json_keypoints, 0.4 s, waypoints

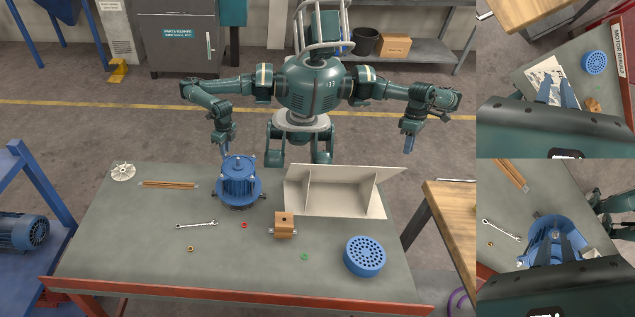R 343 -360 976, 0 1 -100, -88 47 0, 19. L 416 311 1087, 26 6 -96, 76 -63 17, 19. Base. Camera 1276 -222 1839, -72 -6 -69, -8 100 -1
{"right": {"points": [342.7, -360.5, 1096.3, 359.8, -368.9, 976.3, 325.5, -350.5, 976.4]}, "left": {"points": [384.3, 303.3, 1202.9, 430.8, 298.9, 1090.6, 401.2, 323.3, 1084.2]}, "base": [0.0, 0.0, 0.000]}

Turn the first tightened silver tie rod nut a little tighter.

{"right": {"points": [344.3, -342.0, 1122.7, 363.3, -339.1, 1002.7, 324.6, -343.7, 1002.8]}, "left": {"points": [384.3, 303.5, 1202.8, 430.8, 299.0, 1090.6, 401.2, 323.4, 1084.1]}, "base": [-0.1, 0.0, 0.000]}
